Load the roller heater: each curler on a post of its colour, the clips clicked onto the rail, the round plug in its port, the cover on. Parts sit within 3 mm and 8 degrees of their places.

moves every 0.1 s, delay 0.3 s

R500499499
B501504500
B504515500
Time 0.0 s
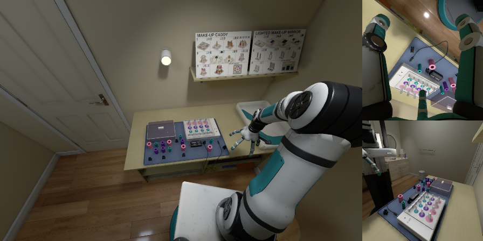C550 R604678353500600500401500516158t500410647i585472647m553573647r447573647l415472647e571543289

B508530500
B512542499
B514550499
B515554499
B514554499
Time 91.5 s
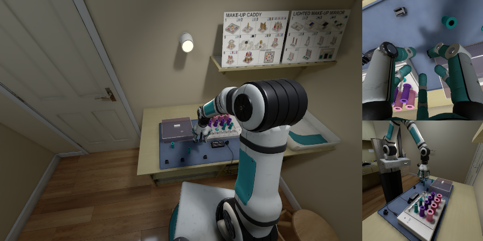C550 R533683366502600501461500592048t500468646i530490647m519526647r481526647l470490647e545545297

R488517490500507501500
R495514496500504501500
R499507498
R500501499500501500500
hold
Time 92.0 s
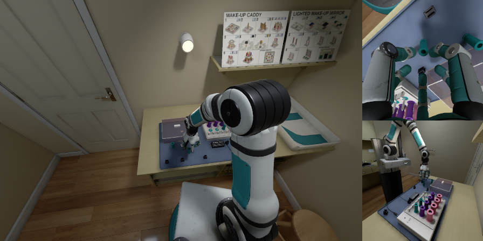C550 R517690355500600501486499599048t500468646i530490647m519526647r481526647l470490647e538546297

hold
R501509499t500501500i498501500m499499500r501498500l502501500
R501518498t500505500i495502500m497496500r503495500l505502500
R501520499
R501518499t500505500i495502500m497496500r504495500l505502500
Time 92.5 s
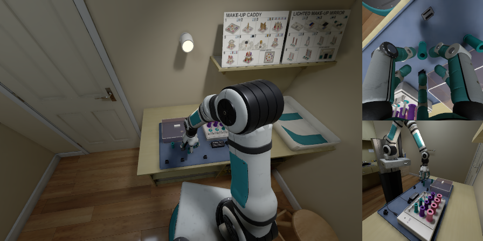C550 R517692355500600500488500599048t500468646i530490647m519526647r481526647l470490647e537547298

R501513499t500505500i495502500m497496500r504495500l506502500
R501507498t500505500i495502500m497496500r504495500l506501500
R501503499t500505500i495502500m497496500r504495499l506501500
R501501499t500505500i494502500m497496500r504495499l506502500
R501500499t500505500i494502500m497496500r504495500l506502500
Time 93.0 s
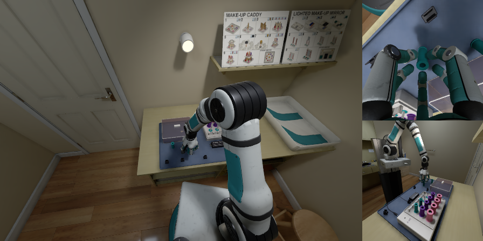C550 R517702355500600500488500599036t500474646i525492647m516522647r485520647l476493647e535552305

Rt500505500i494502500m497496500r503496500l506502500
Rt500505500i496501499m497495500r503496500l504501499
R501497499t500500499i499500499m497495500r500500499l501500499
R501490499t500501499i495501498m499498499r502496498l505502498
R502482500t500506496i488503494m495493494r506491494l512504494
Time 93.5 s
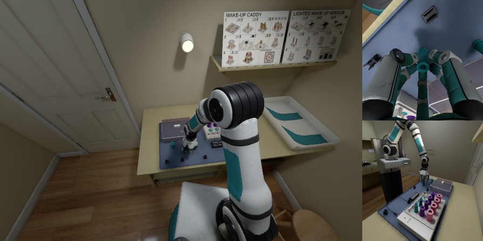C550 R517703355500600500488500599021t500481647i518494648m512516647r490515647l483494648e534553306

R505473502t500512495i482506491m491488491r510486491l518506490
R510466506t500514493i479507488m489485489r512483488l521507487
R518463513m489486490
R526464519
R532471523
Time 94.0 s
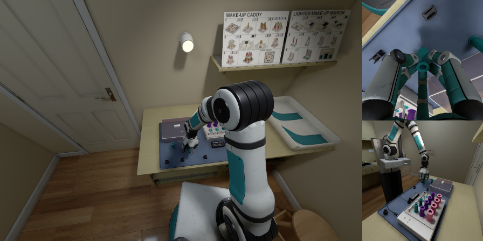C550 R518696355500600500488500599018t500483646i517495647m510514646r490513647l485495648e537549301

R536478527
R538486529
R539491529500500500500
R540495530
R541497530
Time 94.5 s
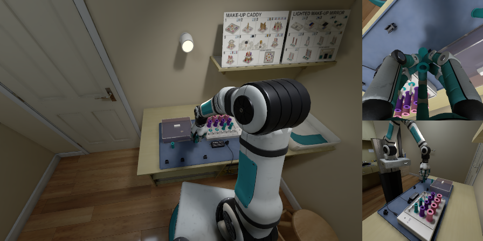C550 R532679367500600500488500599017t500483646i516495647m510514646r491513647l485495647e545544296

R541498529
R540499529
R540499530
R540499529
R535499526
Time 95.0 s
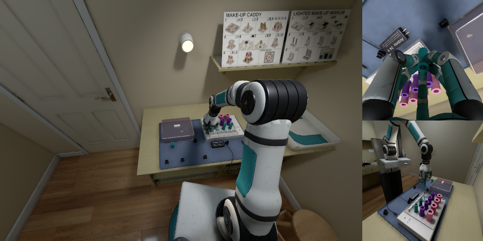C550 R554677384499600500488500599017t500483646i516495647m510514646r491513647l485495647e553549304

R529499521
R521499514
R514499509
R507499504
hold
